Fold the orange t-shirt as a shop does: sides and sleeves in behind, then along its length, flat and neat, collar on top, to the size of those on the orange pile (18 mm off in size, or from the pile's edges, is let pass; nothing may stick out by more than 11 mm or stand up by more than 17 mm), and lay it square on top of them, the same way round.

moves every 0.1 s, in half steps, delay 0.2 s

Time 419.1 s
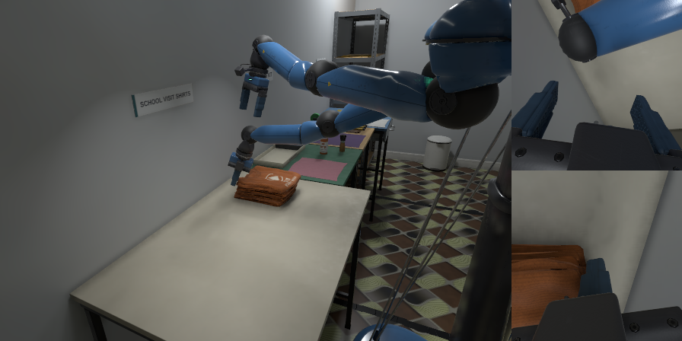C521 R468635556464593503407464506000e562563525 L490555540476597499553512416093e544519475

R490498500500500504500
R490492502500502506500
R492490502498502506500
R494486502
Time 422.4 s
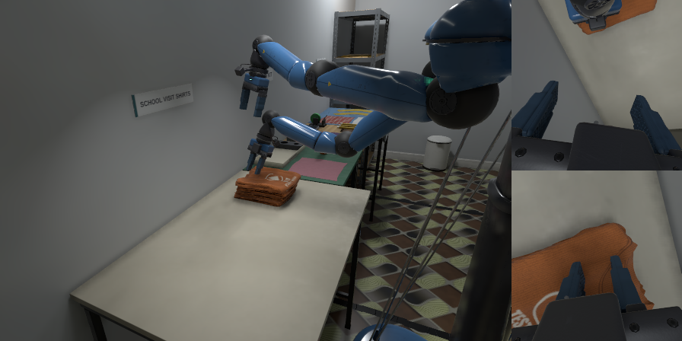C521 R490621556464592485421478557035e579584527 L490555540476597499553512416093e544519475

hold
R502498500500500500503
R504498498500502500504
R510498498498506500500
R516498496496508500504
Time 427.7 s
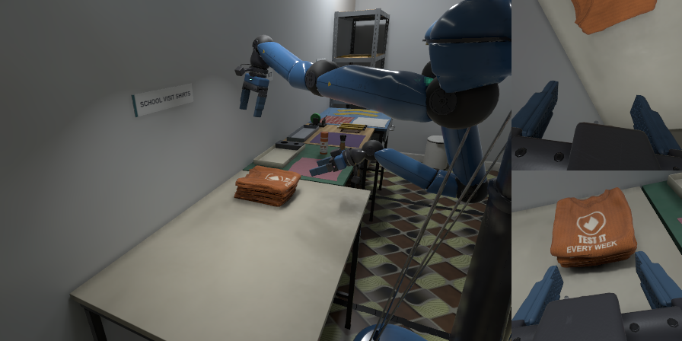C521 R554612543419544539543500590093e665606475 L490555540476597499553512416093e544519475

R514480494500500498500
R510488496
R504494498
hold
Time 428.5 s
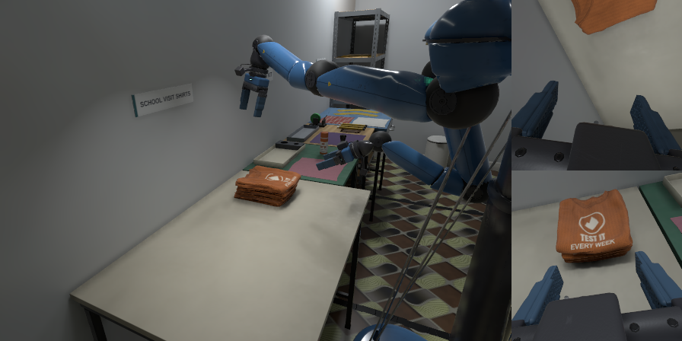C521 R559607541420546539543500590093e667605474 L490555540476597499553512416093e544519475

hold
hold
hold
hold
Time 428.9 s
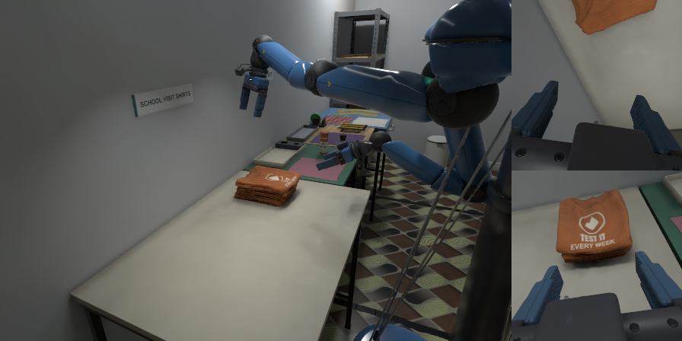C521 R559607541420546539543500590093e667605474 L490555540476597499553512416093e544519475

hold
hold
hold
hold
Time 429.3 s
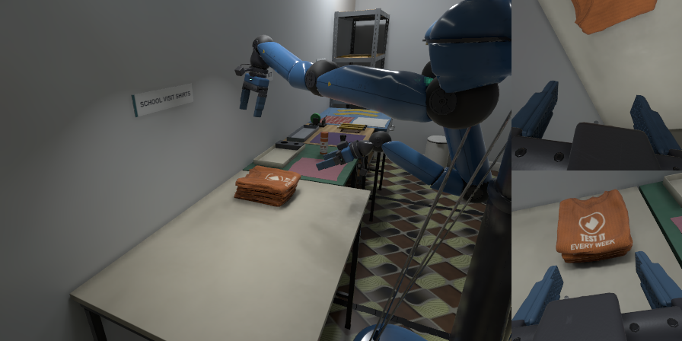C521 R559607541420546539543500590093e667605474 L490555540476597499553512416093e544519475

done
